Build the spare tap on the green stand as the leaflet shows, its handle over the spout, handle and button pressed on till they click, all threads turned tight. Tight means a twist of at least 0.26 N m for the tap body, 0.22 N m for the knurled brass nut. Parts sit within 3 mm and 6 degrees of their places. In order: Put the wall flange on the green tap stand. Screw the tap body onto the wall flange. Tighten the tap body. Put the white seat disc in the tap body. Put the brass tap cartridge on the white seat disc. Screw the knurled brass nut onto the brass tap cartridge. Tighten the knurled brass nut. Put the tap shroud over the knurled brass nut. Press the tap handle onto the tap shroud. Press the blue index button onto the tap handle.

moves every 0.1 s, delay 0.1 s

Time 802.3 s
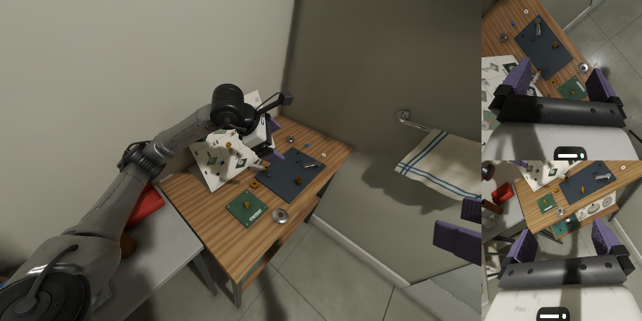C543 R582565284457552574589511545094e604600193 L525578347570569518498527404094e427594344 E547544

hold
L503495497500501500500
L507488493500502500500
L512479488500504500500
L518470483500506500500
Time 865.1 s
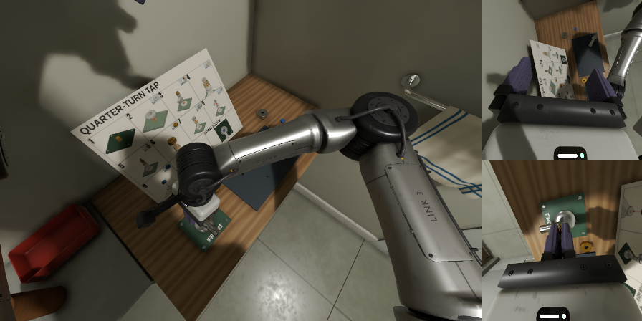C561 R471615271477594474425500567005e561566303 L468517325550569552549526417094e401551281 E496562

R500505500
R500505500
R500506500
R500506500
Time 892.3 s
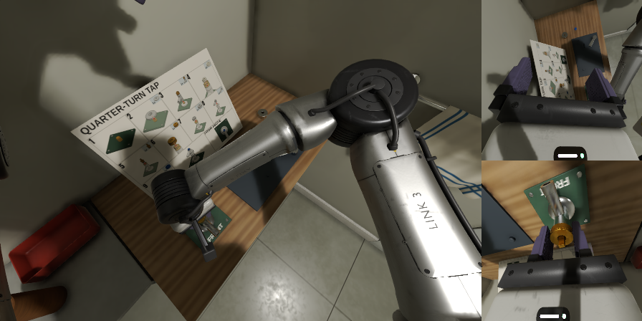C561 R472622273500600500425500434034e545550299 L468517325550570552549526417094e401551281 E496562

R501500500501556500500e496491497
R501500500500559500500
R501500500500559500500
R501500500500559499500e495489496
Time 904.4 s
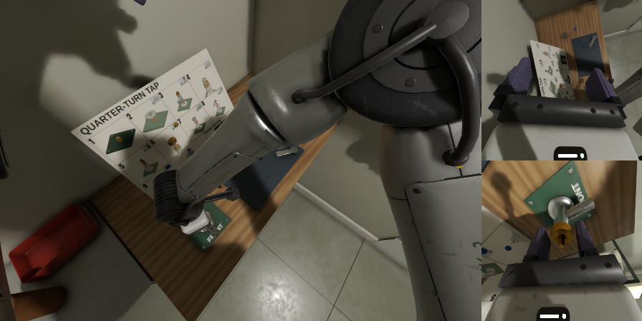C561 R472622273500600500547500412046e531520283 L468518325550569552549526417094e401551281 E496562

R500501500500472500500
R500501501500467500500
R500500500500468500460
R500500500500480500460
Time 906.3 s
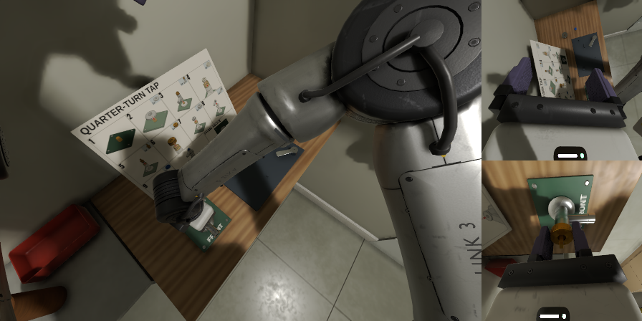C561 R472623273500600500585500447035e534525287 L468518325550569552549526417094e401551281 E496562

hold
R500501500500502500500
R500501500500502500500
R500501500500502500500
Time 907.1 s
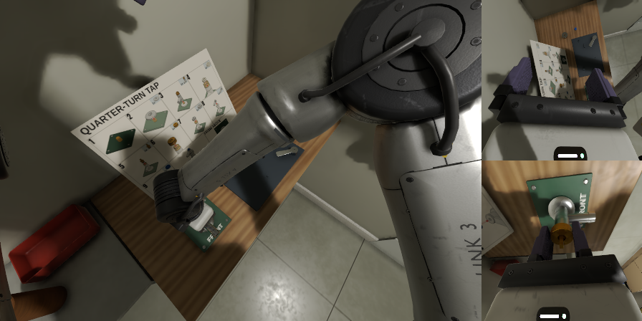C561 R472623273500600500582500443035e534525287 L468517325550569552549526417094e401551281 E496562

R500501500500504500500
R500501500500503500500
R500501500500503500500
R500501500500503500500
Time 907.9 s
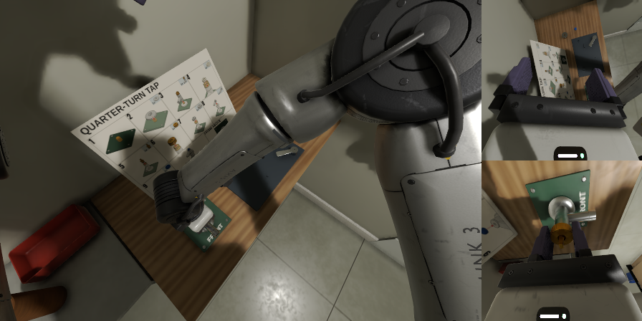C561 R472623273500600500577500436034e533524286 L468517325550569552549526417094e401551281 E496562

hold
hold
R500501500500502500500
hold
R500501500500502500500
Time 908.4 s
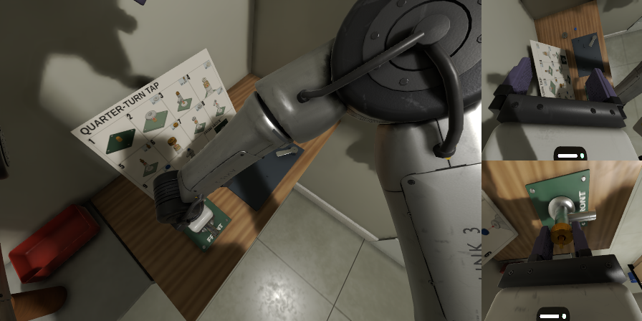C561 R472623273500600500576500435034e533524286 L468517325550569552549526417094e401551280 E496562

hold
R500500500500500500500
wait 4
R500500500500500500512
hold
hold
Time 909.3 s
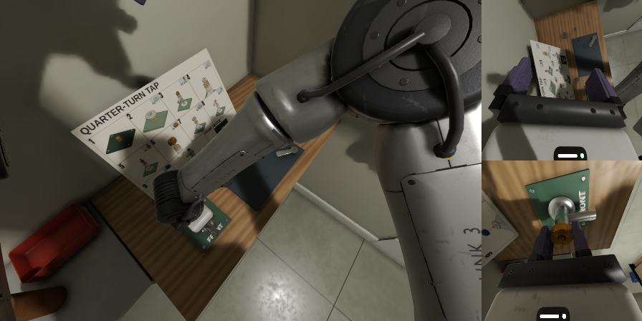C561 R472623273500600500576500435034e533524286 L468517325550569552549526417094e401551281 E496562

hold
hold
hold
R500499500
R500492500
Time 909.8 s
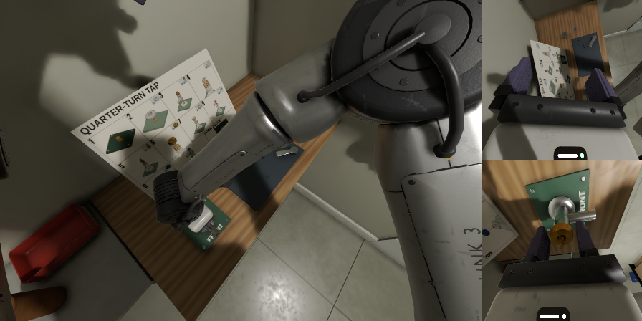C561 R472623273500600500576500435046e533524286 L468517325550569552549526417094e401551281 E496562

R500483501
R504479508503497502500
R508479518506495504513
R513487530509492505500
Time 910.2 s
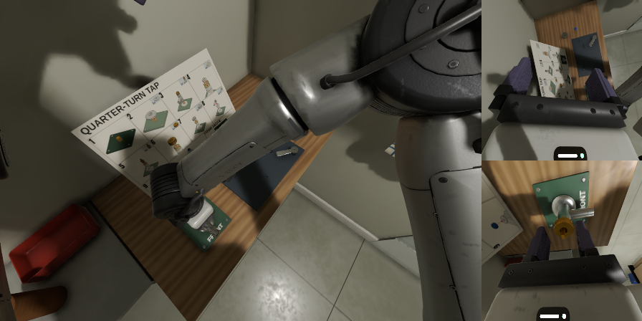C561 R472617274499600502577502436046e537520285 L468517325550569552549526417094e401551281 E496562

R517495541511489505500
R520500546512487504500
R522501549512487504500
R523502549511487502500
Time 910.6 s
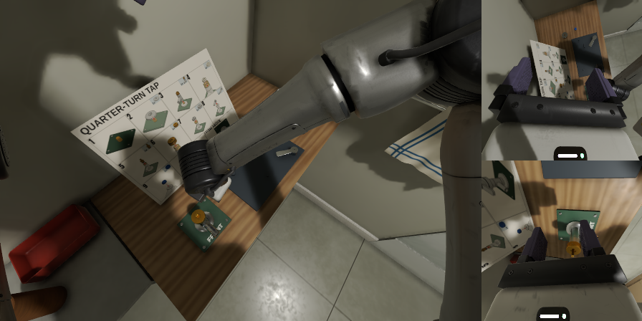C561 R480613293489598518586518452059e548517286 L468517325550569552549526417094e401551281 E496562

R523503549509487500500
R523504549508487499500
R523504550507487498500e534523513
R523505549507488498500e538533516
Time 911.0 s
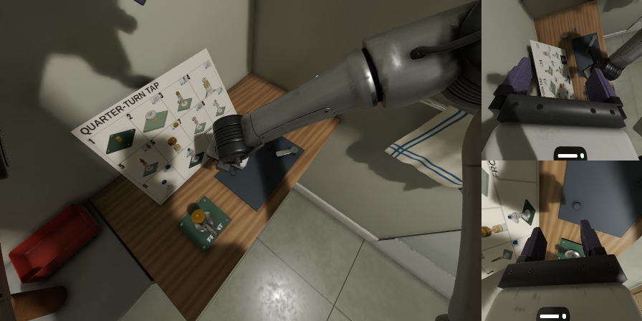C561 R489614312484595527593524471059e561521289 L468517325550569552549526417094e401551281 E496562

R524506549507488498500e533530512
R524507548507488497500e523523507
R522507548507488497500e522527507
R522507548505488496500e519528507
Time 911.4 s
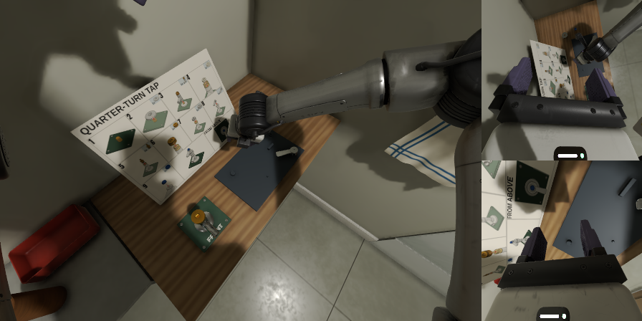C561 R500617336482592534597521493059e574533294 L468518325550569552549526417094e401551281 E496562

R524508548504488495500
R524509548503488494500
R523510547502488493500
R522512546500488492500
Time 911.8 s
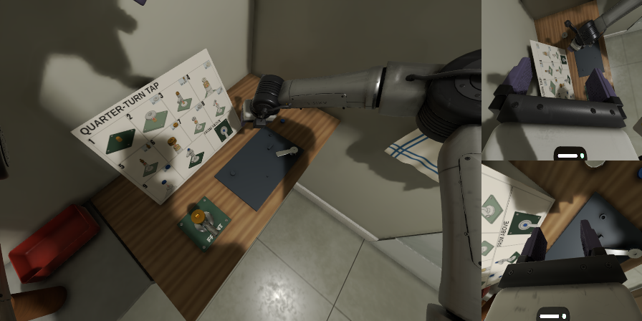C561 R511621357483592535598513512059e580545297 L468518325550569552549526417094e401551281 E496562

R522514545499489492500
R519515540500490493500
R516515533500491494500
R511514523500494496500
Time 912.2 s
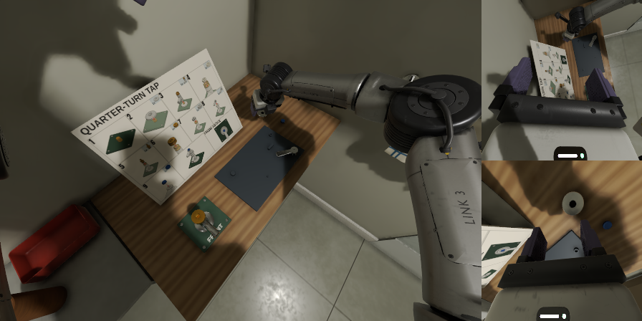C561 R519627373488594532596504526059e576557300 L468518325550569552549526417094e401551280 E496562

R506513515501496499500
R502509508
R500506503501499500500
hold
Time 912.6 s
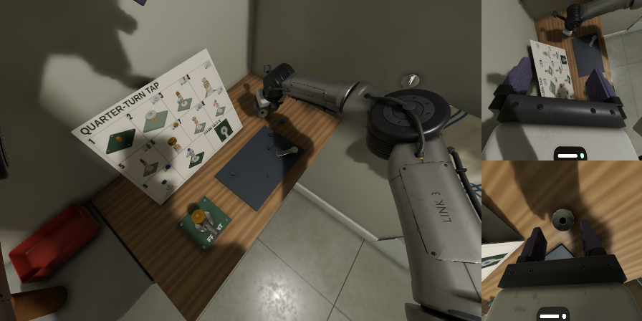C561 R523632381488594532594501533059e573564302 L468518325550570552549526417094e401551281 E496562

hold
hold
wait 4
R500504502
R500508504
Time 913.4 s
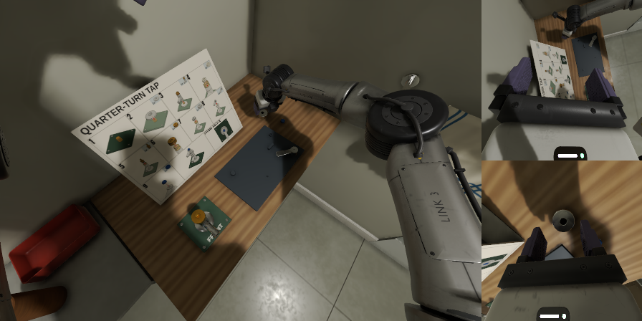C561 R523633381488594532594500533059e572565302 L468518325550569552549526417094e401551281 E496562

R499513507
R498516508
R498517506500501500500
R499514504
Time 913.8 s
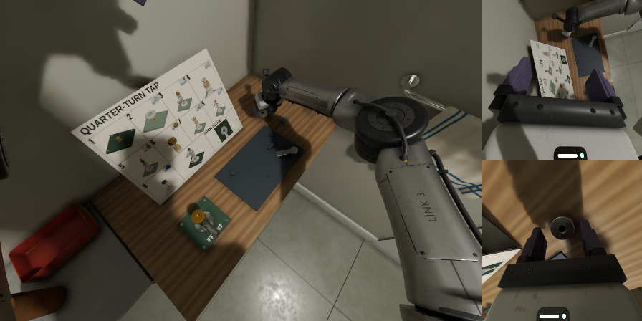C561 R522638383488594532594500533059e569570302 L468518325550570552549526417094e401551281 E496562

R500510503
R499507502
hold
hold
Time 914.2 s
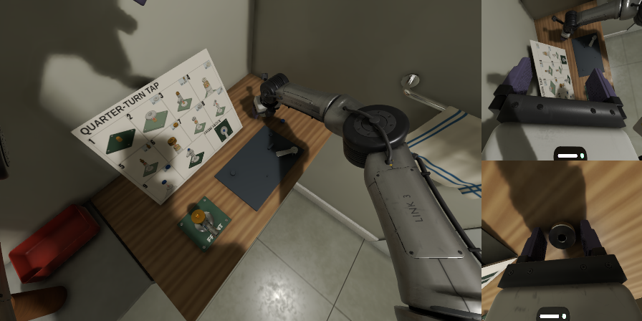C561 R522643385489594532595500533059e566574302 L468518325550569552549526417094e401551281 E496562

R501499500500500500460
R501500500500500500460
R500500500500500500460
hold
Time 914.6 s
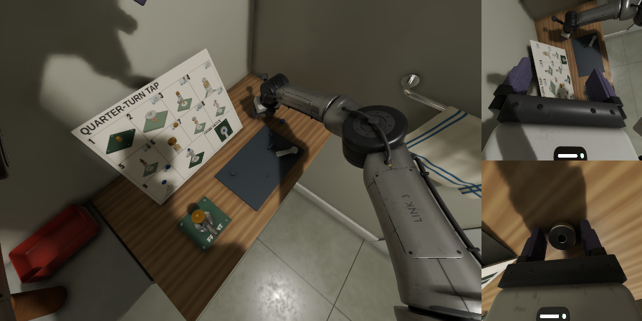C561 R522643385489594532595500533059e566574302 L468518325550569552549526417094e401551281 E496562

hold
R500500500500500500460
R500500500500500500460
R500500500500500500490
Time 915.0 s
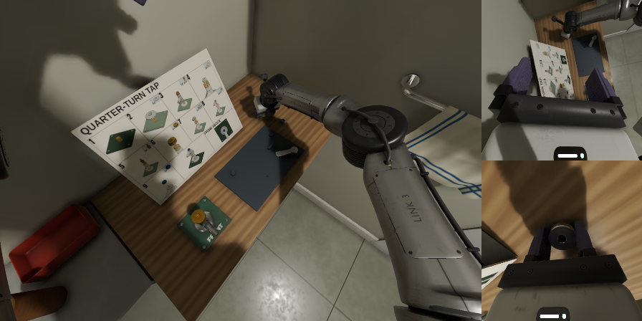C561 R522643385489594532595500533043e566574302 L468518325550569552549526417094e401551281 E496562

R500500500500500500490
R500500500500500500490
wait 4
R500491500
R499482499
R497472492500499500500
R492469482500497500500
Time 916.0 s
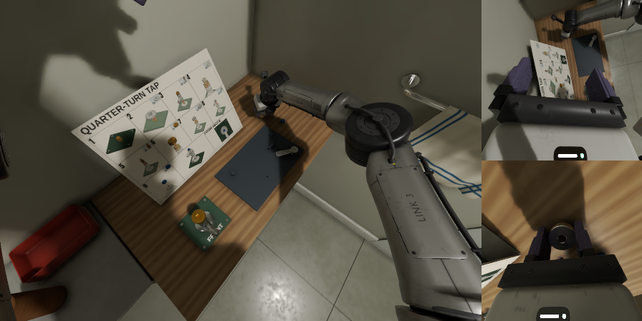C561 R522639385489594532595500532042e567572302 L468518325550570552549526417094e401551281 E496562

R487470471500495499500
R482476462499494499500e515465495
R480481457499494500500
R479484456499493500500
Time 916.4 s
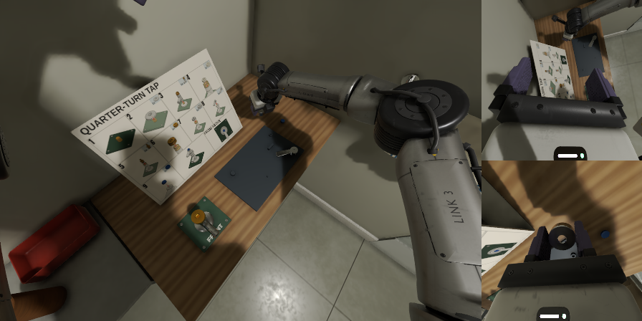C561 R517627373488594532592499538042e574557301 L468518325550569552549526417094e401551281 E496562

R479486455499493500500
R478487454499493500500
R478489454499492500500
R478490454499492500500e498479494
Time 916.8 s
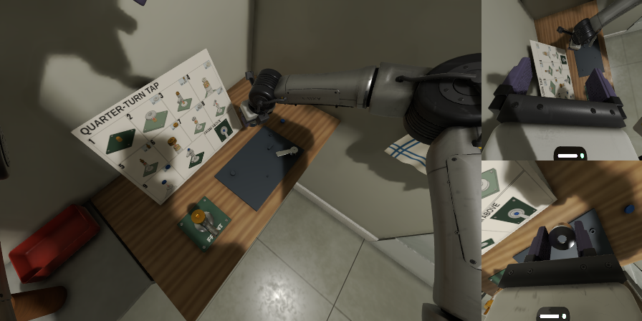C561 R508620354484594530588499547042e578547298 L468518325550569552549526417094e401551281 E496562

R478491454500493500500
R478491453500493499500
R478492453499492499500
R478493453499492500500
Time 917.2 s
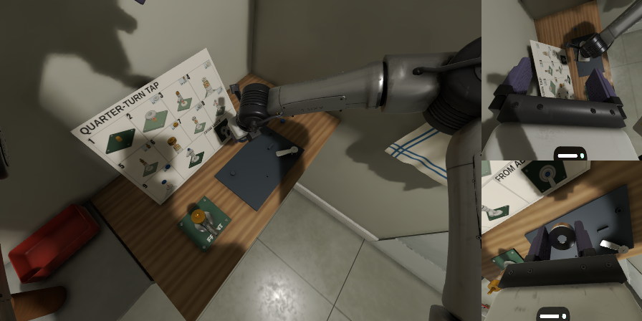C561 R498616334482594529582499557042e577538296 L468517325550569552549526417094e401551281 E496562

R478494454499493500500
R478494454499493500500e484486497
R478494454500492500500e481486496
R478494454500492501500e480488496
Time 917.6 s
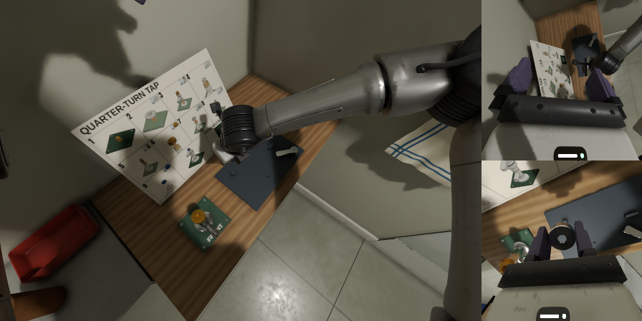C561 R490613316479594526576499565042e571532294 L468517325550569552549526417094e401551281 E496562

R478496453499492501500
R478497453499493500500
R478498454500493500500
R478498455500492501500e471492495
